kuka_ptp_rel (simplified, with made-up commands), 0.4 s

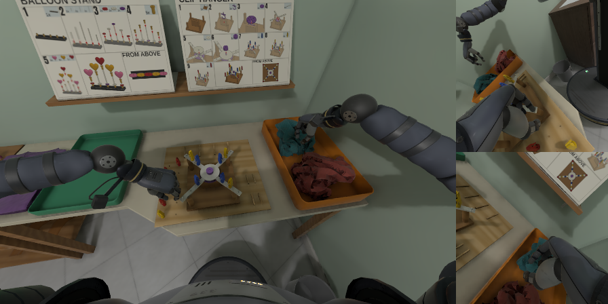R joints 66 64 -63 107 68 -64 23, 564 -286 221, 0 0 -100, 95 32 0, 8, tips 15 31 125, 16 63 126, 6 44 74, -10 40 66, -21 39 60. L joints 96 73 -117 127 109 -44 -52, 352 197 143, 1 -1 -100, 2 100 -1, 8, tips 15 -30 124, 15 -63 126, 7 -43 74, -10 -40 66, -22 -39 59. Torso joints 709. Base. Head 0 49. Camera 128 1 638, 66 0 -75, 0 -100 0

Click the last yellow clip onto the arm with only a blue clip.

R: PTP_REL {A1 0.00, A2 -0.23, A3 -0.06, A4 -0.40, A5 0.04, A6 0.03, A7 -0.20}
R: GRIP(7.4)
L: PTP_REL {A1 -4.64, A2 11.03, A3 -1.92, A4 -0.72, A5 -2.86, A6 2.62, A7 -3.91}
L: GRIP(7.7)
